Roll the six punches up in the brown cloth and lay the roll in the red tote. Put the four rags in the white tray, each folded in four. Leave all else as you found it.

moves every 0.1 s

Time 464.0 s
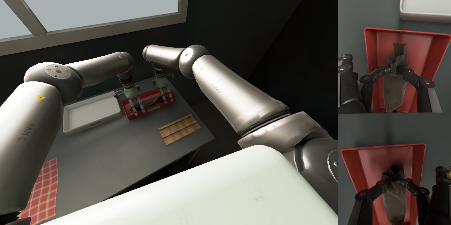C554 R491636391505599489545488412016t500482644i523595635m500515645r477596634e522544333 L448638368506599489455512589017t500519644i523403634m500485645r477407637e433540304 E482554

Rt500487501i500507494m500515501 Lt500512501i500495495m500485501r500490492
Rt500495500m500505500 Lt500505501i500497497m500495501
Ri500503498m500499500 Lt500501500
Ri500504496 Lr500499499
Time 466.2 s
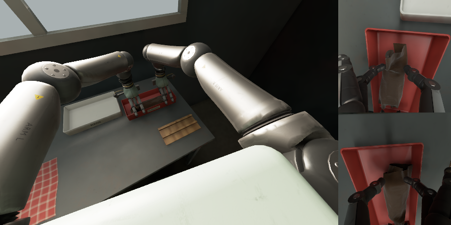C554 R491635390505599489545488412040t500470645i523603629m500528646r477603629e524542333 L448637368506599489455512589041t500529645i523400632m500471647r477398629e432540304 E482554

R503482496501500500500 L499480496501500501500
R504476495502500501500 L499474493502500502500
R506475493503500502500 L500474490503500501500
R510477490 L500477485503500501500
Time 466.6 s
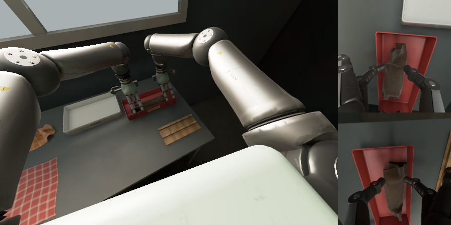C554 R493625389504600493545492411040t500470645i523603629m500528646r477603629e532534335 L448626366504600493455508589041t500529645i523400632m500471647r477398629e426531302 E482554

R513480487502500501500 L499480480502500501500
R515483485503500502500 L499483477502500501500
R516484484503500502500 L499484475502500501500
R516485484503500501500 L500484474503500502500
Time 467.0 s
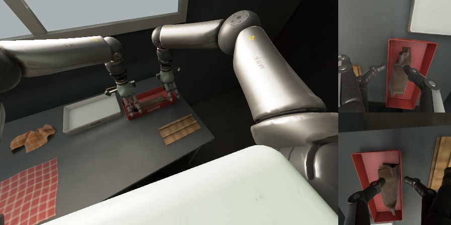C554 R498619384502600497546496411040t500470645i523603629m500528646r477603629e549526337 L447620358502600496455504589041t500529645i523400632m500471647r477398629e414524297 E482554

R516485484502500501500 L499485475
R513488486502500502500e524488497 L499488478502500501500
R510491489e516488496 L499490483
R507494493e506493498 L499494490
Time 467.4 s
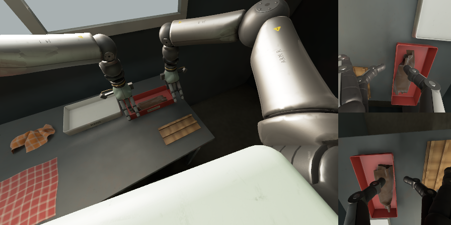C554 R504614378500600500546500411040t500470645i523603629m500528646r477603629e561520335 L447615349500600500455500589040t500529645i523400632m500471647r477398629e405519292 E482554

R502497497500500500500e499499500 L500498496500500500500
Re497500500
hold
R500499499
hold
